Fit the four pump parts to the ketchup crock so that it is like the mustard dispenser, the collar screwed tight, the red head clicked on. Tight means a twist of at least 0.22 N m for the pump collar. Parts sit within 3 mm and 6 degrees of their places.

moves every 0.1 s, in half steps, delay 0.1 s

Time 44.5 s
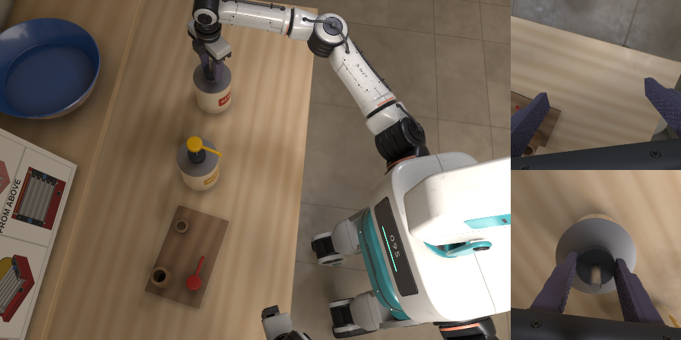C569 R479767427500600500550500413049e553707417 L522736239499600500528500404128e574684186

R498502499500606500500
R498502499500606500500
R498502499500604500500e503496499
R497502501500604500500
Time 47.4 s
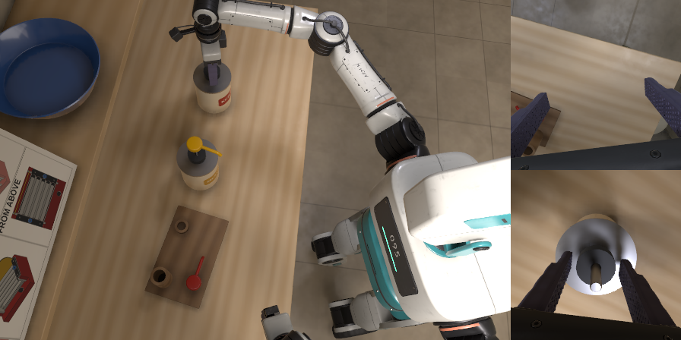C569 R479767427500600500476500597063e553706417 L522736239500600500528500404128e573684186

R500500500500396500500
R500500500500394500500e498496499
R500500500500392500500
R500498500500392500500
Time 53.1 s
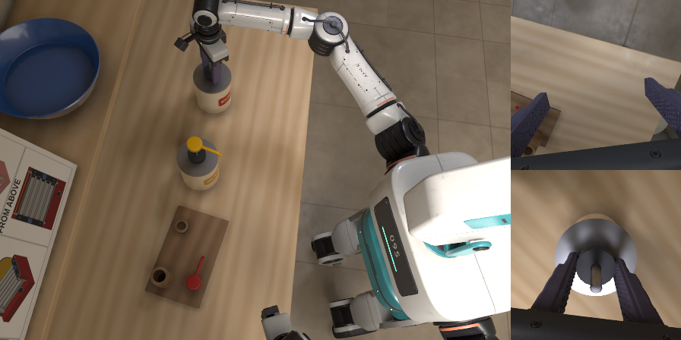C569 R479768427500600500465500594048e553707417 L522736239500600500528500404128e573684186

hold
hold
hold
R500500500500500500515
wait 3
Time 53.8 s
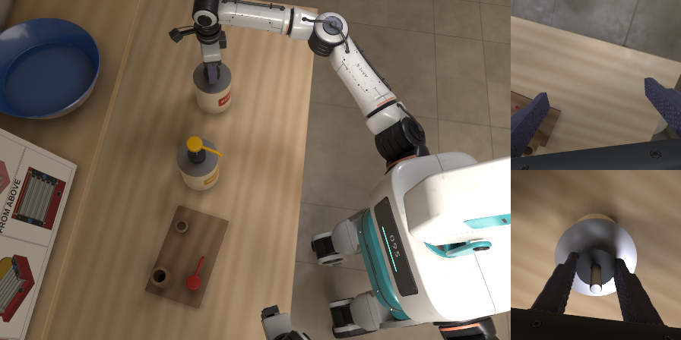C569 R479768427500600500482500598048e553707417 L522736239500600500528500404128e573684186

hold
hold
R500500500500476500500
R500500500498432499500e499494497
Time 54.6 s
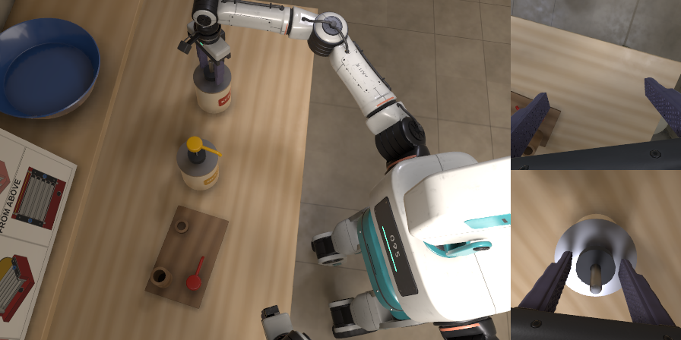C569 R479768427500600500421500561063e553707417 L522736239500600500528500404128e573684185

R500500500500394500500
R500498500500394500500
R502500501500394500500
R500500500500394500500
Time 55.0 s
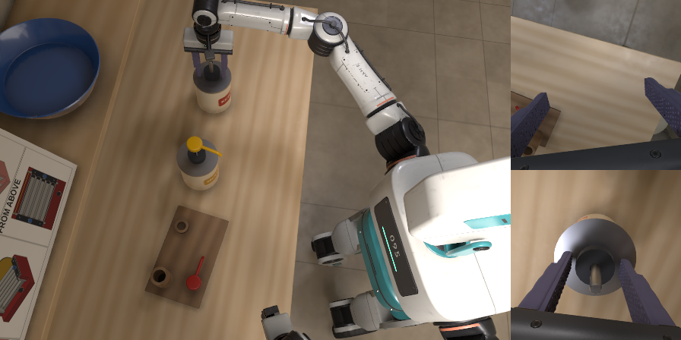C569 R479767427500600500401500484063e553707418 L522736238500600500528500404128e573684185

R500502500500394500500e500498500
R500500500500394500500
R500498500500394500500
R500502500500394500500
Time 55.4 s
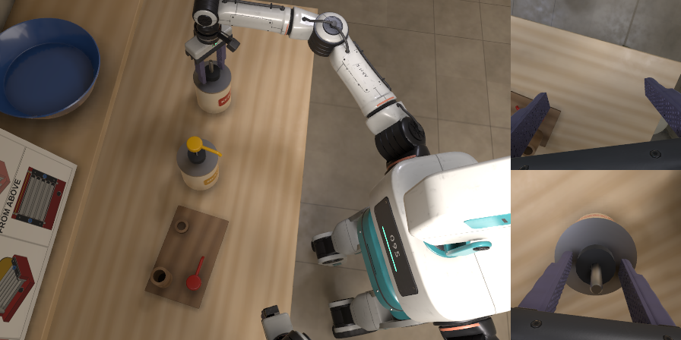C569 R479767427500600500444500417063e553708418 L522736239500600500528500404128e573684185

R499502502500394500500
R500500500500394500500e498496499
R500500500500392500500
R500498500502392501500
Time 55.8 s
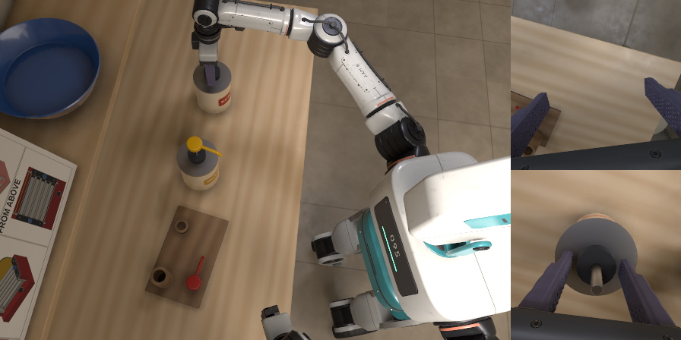C569 R479768427500600500521500402063e553708418 L522736239500600500528500404128e573684185

R500500500502394501500
R500500500500394500500e498498499
R500500500500394500500
R498500499500394500500
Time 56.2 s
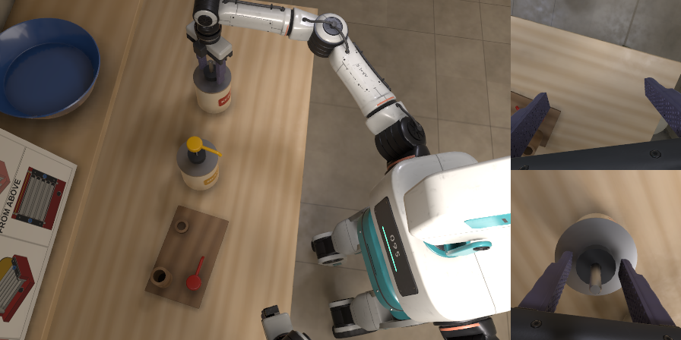C569 R479768427500600500586500449063e553708418 L522737239500600500528500404128e573684186

R500502500500394500500
R500500500500394500500e498494499
R502500501500394500500
R500498500500394500500
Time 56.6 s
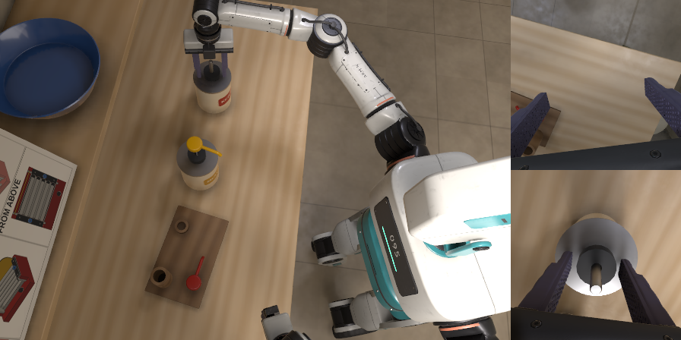C569 R479768427500600500596500527063e553708418 L522736239500600500528500404128e573684186

R499500502500394500500
R499500502500394500500
R500500500500418500500
R500500500500460500500
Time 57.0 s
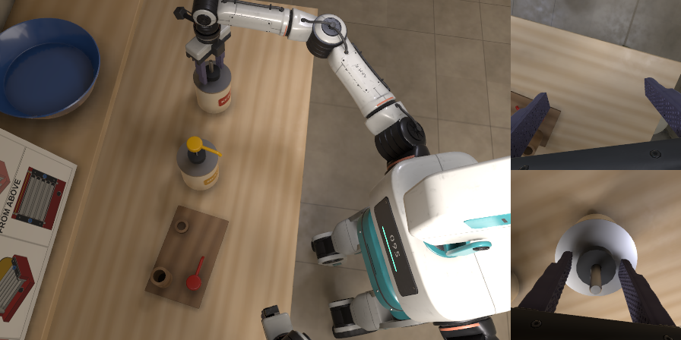C569 R479768427500600500549500587063e553709418 L522736239500600500528500404128e573684186

R500500500
hold
R500500500499502502460
R500500500499502502460
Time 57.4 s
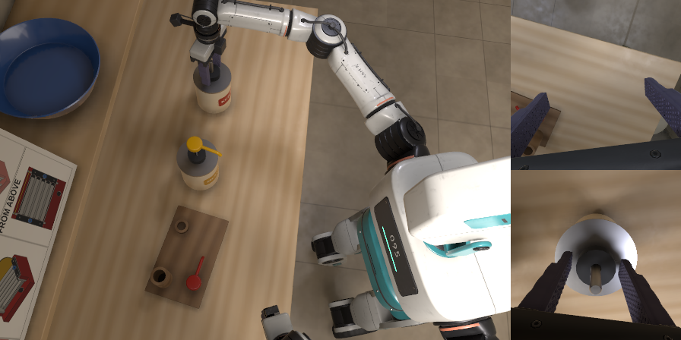C569 R479768427500600500540500592063e553709418 L522736239500600500528500404128e573684186

R500500500500500500460
hold
hold
R500500500500500500460
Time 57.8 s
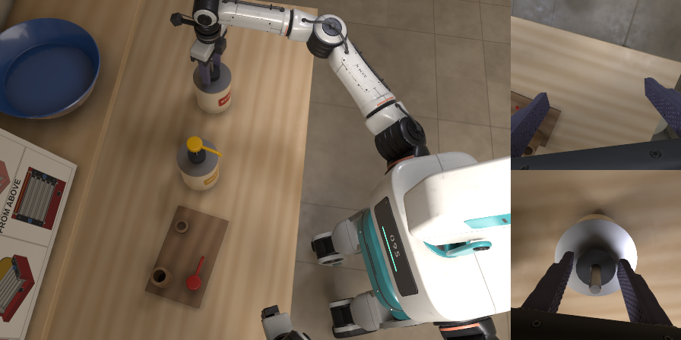C569 R479768427500600500540500592048e553709418 L522736239500600500528500404128e573684186

R500500500500500500490
R500500500500500500490
R500500500500524500490e503492499
R500500500500568500500
R500500500500598500500
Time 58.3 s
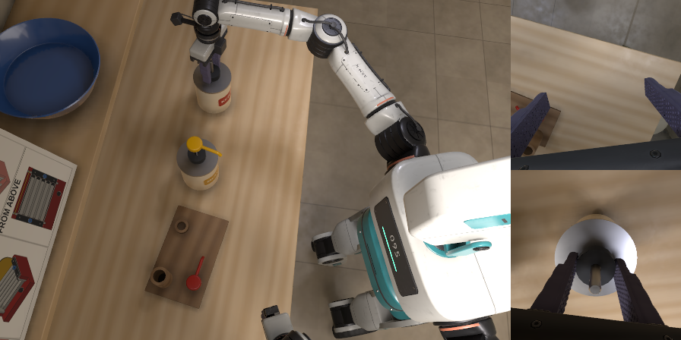C569 R479768428500600500553500585048e553708418 L522736239500600500528500404128e573684186

R501500498500608500500
R501500498500608500500
R499500497500608500500e498494499
R498500499500608500500
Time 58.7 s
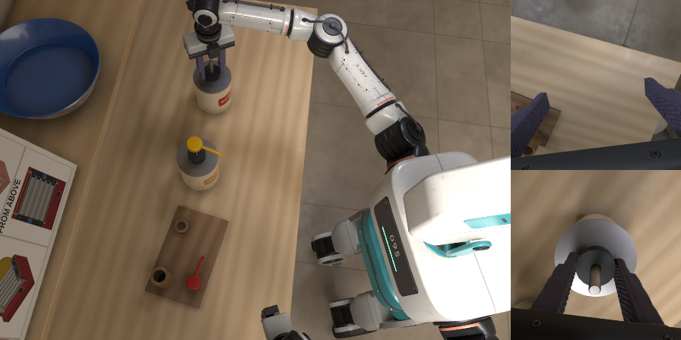C569 R479768428500600500598500520048e554708418 L522736239500600500528500404128e573684186

R498500499500608500500
R498500499500608500500
R498500499500608500500e501494498
R498500499500606500500
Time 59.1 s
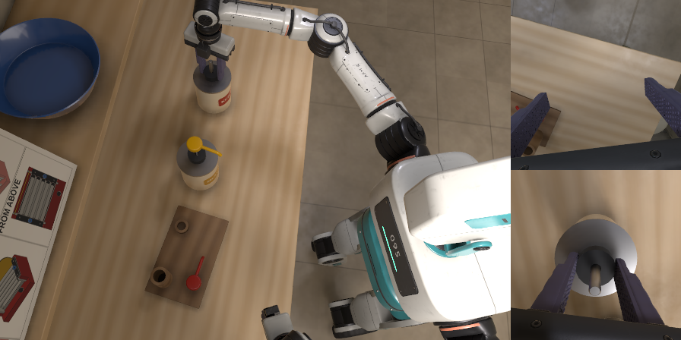C569 R479768428500600500581500441048e554708418 L522736239500600500528500404128e573684186

R498502499500606500500
R498502499500608500500
R498502499500608500500e497496498
R496502500500608500500
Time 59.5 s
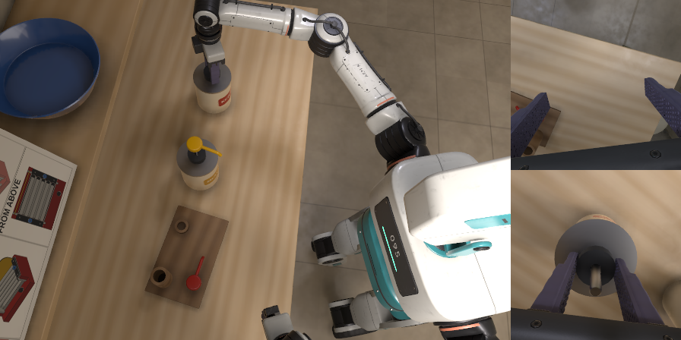C569 R480768427500600500512500401048e554708418 L522736239500600500528500404128e573684186

R497502501500608500500
R497502501500608500500
R497502501500608500500e501496498
R497502501500608500500
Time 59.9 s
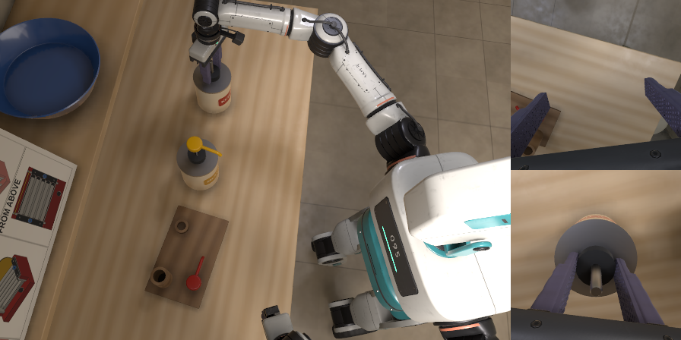C569 R479768427500600500436500423048e553708418 L522736238500600500528500404128e573684186

R497504501500608500500
R497506501500592500500
R499510502500564500500e500496500
R499510502500544500500
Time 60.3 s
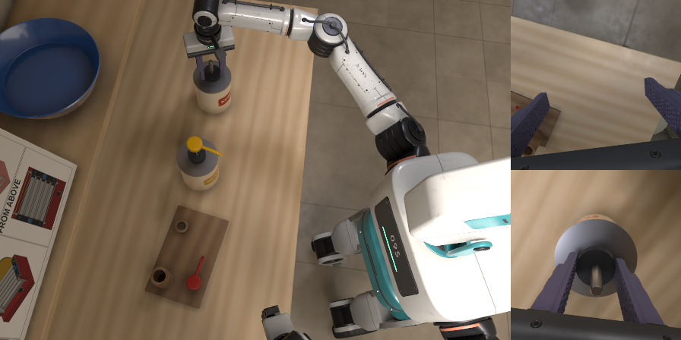C569 R479768427500600500401500485048e553707417 L522736238499600500528500404128e573684186

R499512502500536500500
R499512502500536500500
R499512502500538500500
R499512502500530500500
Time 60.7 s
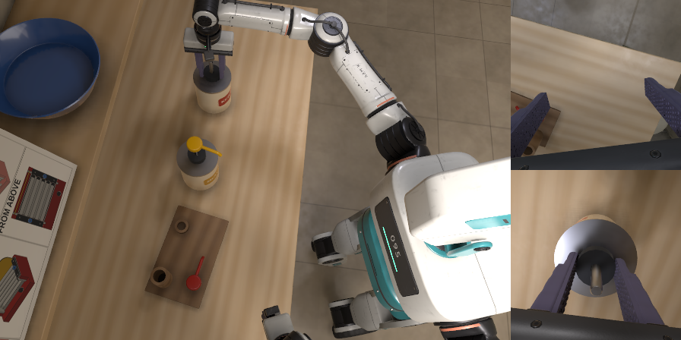C569 R479768427500600500401500513048e553707417 L522736238499600500528500404128e573684185

R499512502500516500500
hold
hold
R500506504
R500502504500504500520
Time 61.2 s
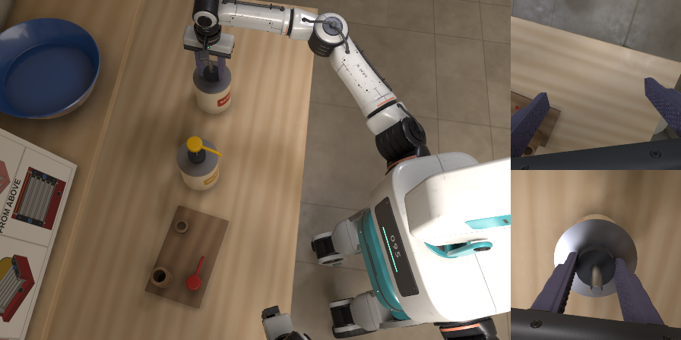C569 R479768427500600500402500522048e553707417 L522736238499600500528500404128e574684185

hold
hold
hold
hold
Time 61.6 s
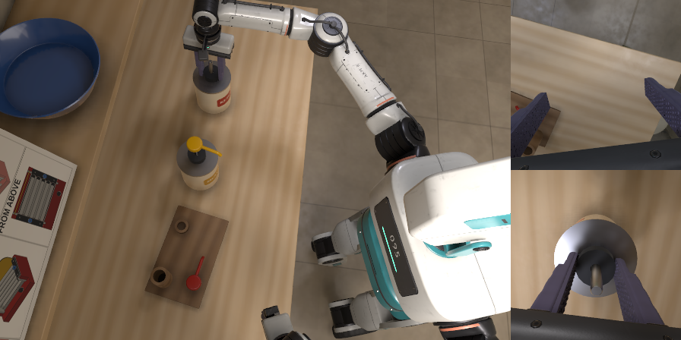C569 R479768427500600500403500523061e553707418 L522736238500600500528500404128e573684186

hold
R500498496
R493488475
R489474452
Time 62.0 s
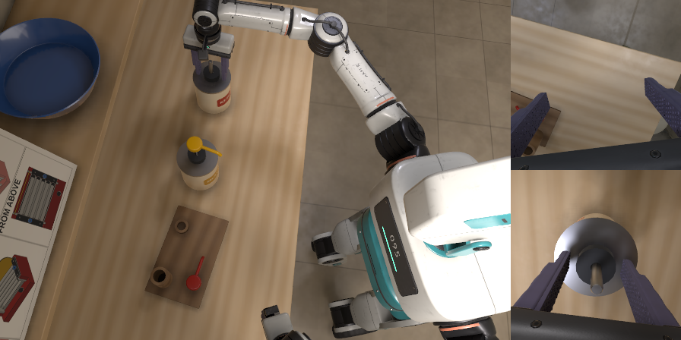C569 R479768427500600500403500524068e553707417 L522736239500600500528500404128e573684186

R488460428500498500500
R490450413500494500500e488472484
R493444408500492500500
R495442409500490500500
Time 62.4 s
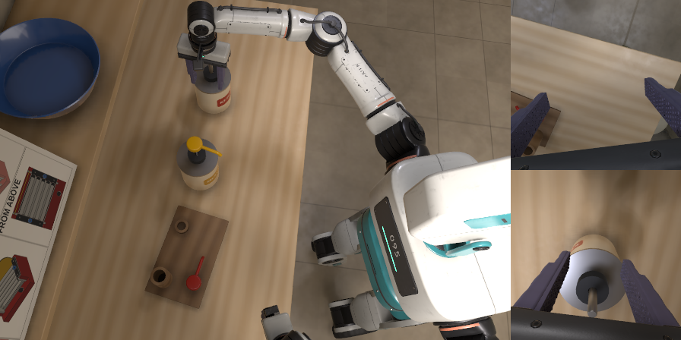C569 R476759410500600500402500521068e550702414 L522736239500600500528500404128e573684186

R497444410498490499500
R498448408498490499497
R498456404500488500497e478468466
R497462401500488500500e474468462
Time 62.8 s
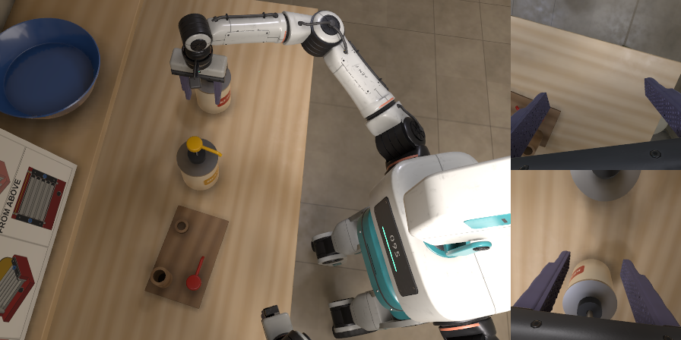C569 R476747390500600500401500513068e546695408 L522736239500600500528500404128e573684186

R496470399498490499500e473474459
R496482396498490499500e472478456
R497490394500490500500e472482453
R497496394500490500500e471484451
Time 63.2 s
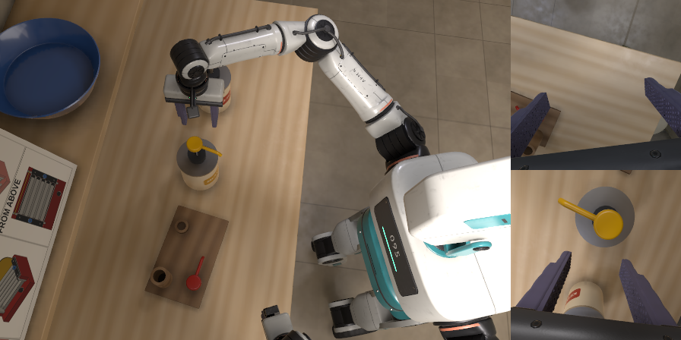C569 R475741367500600500400500505065e540690398 L522736239500600500528500404128e573684186

R497498394498490499500e469486445
R497500394497490501500e470488444
R497502394499488502500e471492439
R496504396500488500500e472494433
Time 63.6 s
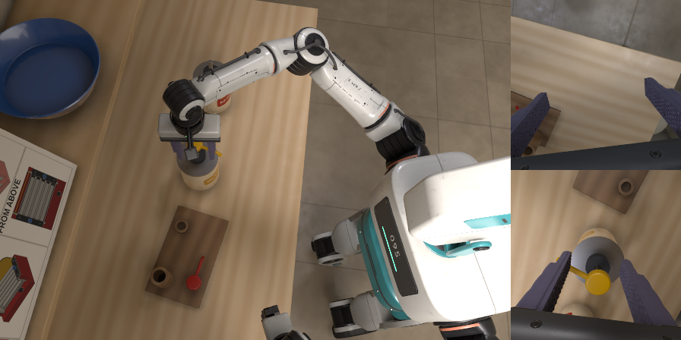C569 R474741344500600501400500497065e533687385 L522736239500600500528500404128e573684186

R496512396498490499500e475498432
R496522396497490501500e475504432
R496534399499488502500e477510431
R496542403499488502500e477516431
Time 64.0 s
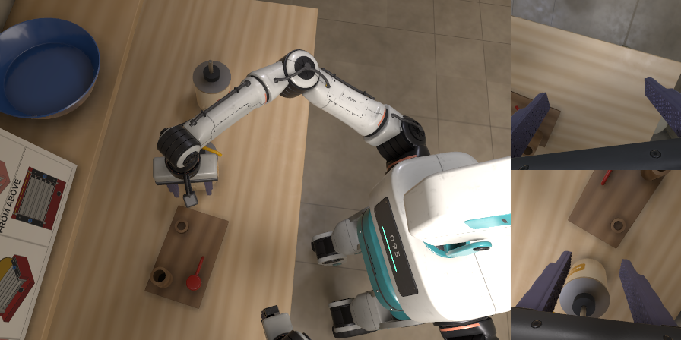C569 R473744320500600500401500488065e527688369 L522736239500600500528500404128e573684186

R497554410500490500500e480526435
R497564417500490500500e483530437
R496572424499488502500e485534443
R497576429497488501500e486538448
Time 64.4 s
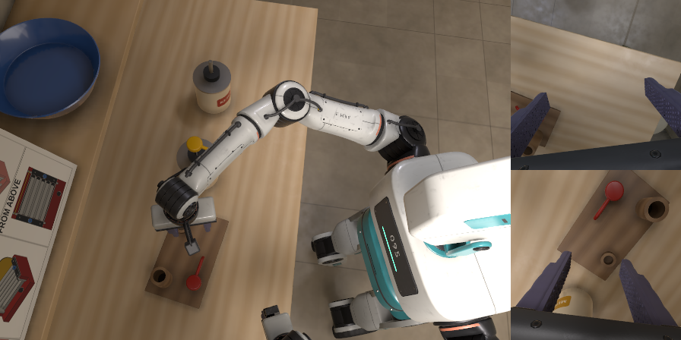C569 R473757301501600501402501480065e523695354 L522737238500600500528500404128e573684186

R498580432497490501500e488542445
R497584433499490502500
R497584433499490502500
R498580439499490502500
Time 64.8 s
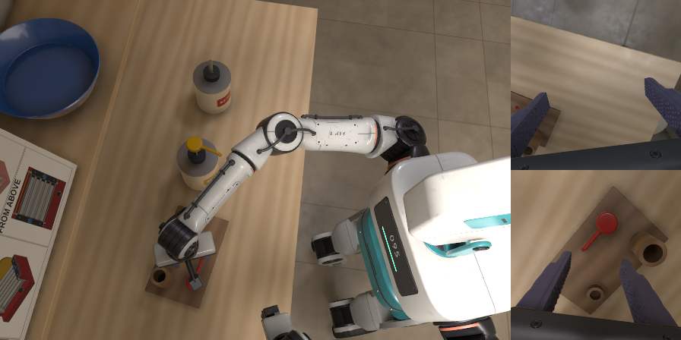C569 R472775286501600500404501472065e521705340 L522736239500600500528500404128e574684186

R498570460
R499556478499496502500
R498532492
R499510497500500500500
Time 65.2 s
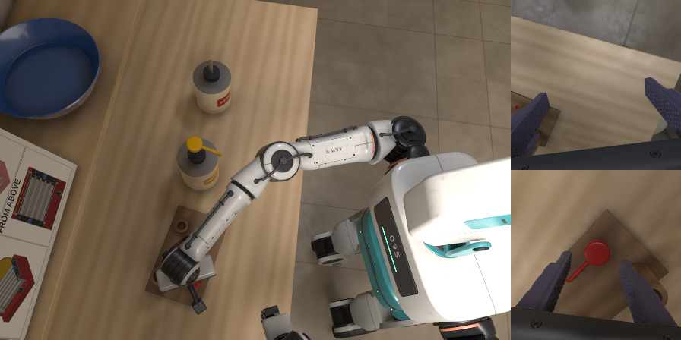C569 R472789278500600500405500468065e521713334 L522736239500600500528500404128e574684186

hold
hold
R499514502500500500497
R499530502500500500494
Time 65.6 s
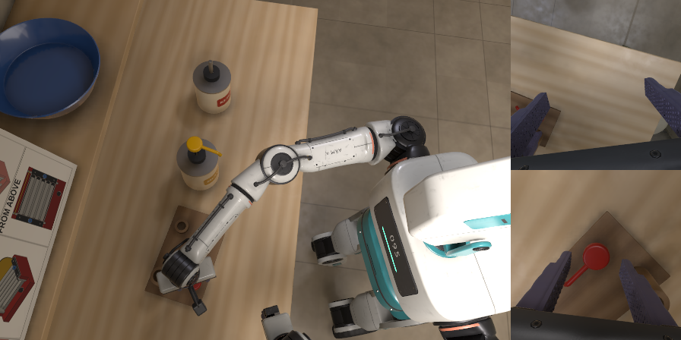C569 R472790278500600500405500468065e521714333 L522736239500600500528500404128e574684186

R499540502
R500542500499502502493e498512496
R500540500e498514499
R500532500e499514497
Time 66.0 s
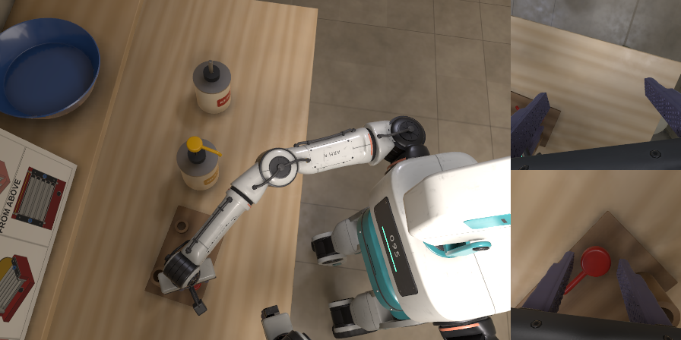C569 R471799278500600500405500469058e521718333 L522736239500600500528500404128e573684186

R499518502e498510499
hold
R500500500
R500500500500500500460
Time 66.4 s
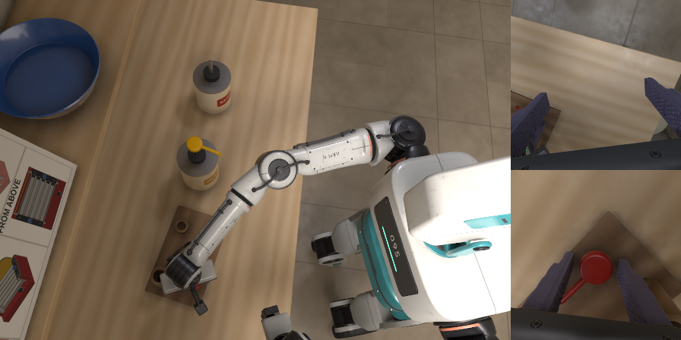C569 R471802278500600500405500469058e521719333 L522736239500600500528500404128e573684185

R500500500500500500460
R500500500500500500460
hold
R500500500500500500460
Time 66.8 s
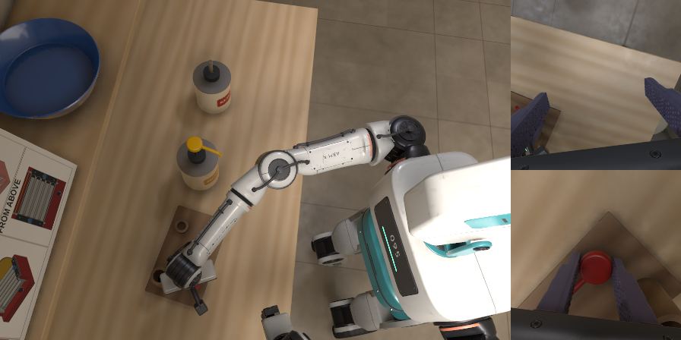C569 R471802278500600500405500469040e521719333 L522736239500600500528500404128e573684185

hold
R500496500
R500480500
R500462500
R500456500
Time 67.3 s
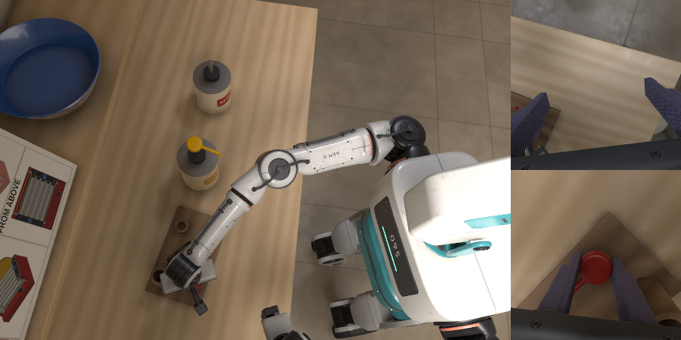C569 R471799278500600500405500469040e521717334 L522736239500600500528500404128e573684185

R500462500
R500478500
hold
hold
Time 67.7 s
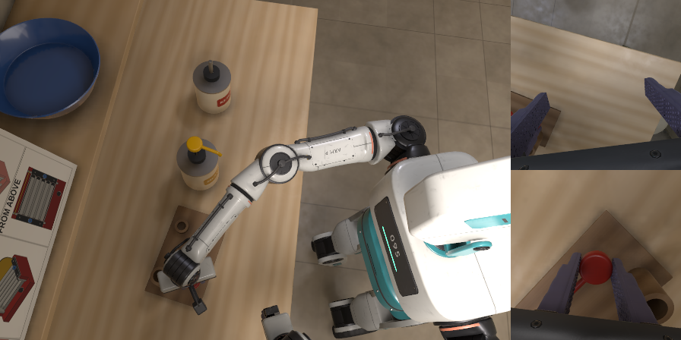C569 R471792278500600500405500469040e521714334 L522736239500600500528500404128e573684185

R502484520501506498500
R503464543500514500500
R501448563500522500500e496452571
R504440574501526498500
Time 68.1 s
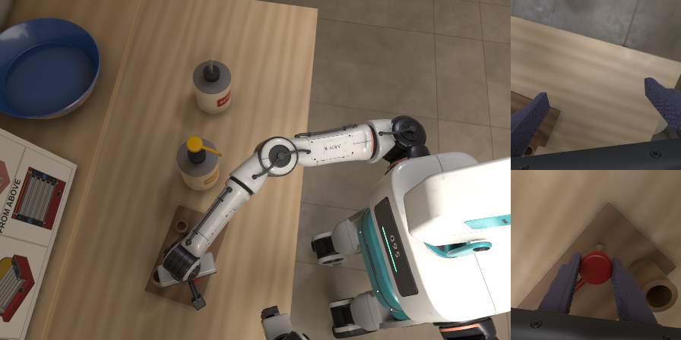C569 R472787284499600500403499476040e520708344 L522737238500600500528500404128e573684185

R506436577501528498500
R505434579501528498500
R504434581499528497500
R505436579499528497500e518462568
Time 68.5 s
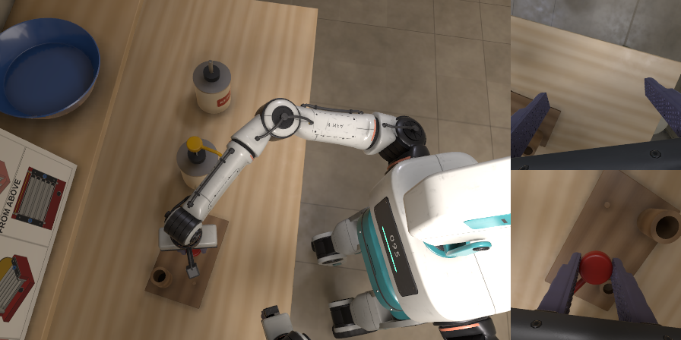C569 R473773302499600500400499497040e522699361 L522736239500600500528500404128e574684186

R505436579501528498500e522460561
R503436578503528499500
R505436579501528498500
R505436579500528500500
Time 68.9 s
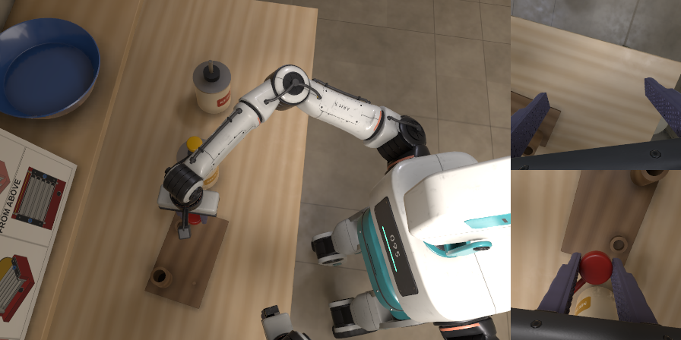C569 R474759319500600500402500519040e527691375 L522736239500600500528500404128e574684185

R504436581500528500500
R503440583501528498500
R504446585501530498500e528478539
R504452588503530499500
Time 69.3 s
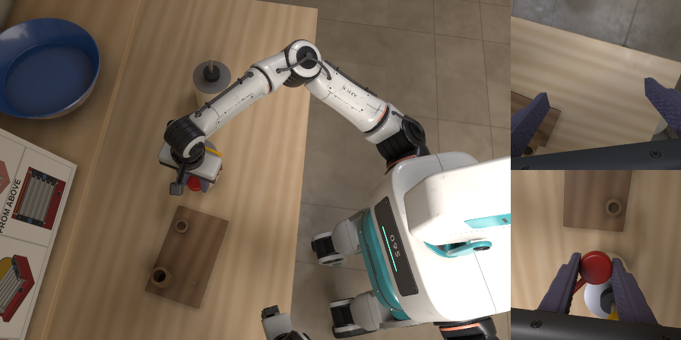C569 R475745337500600499408500540040e534687386 L522736239500600500528500404128e574684185

R505458591503530499500
R505468595500530500500
R503478599500530500500
R504486601501530498500e529500538
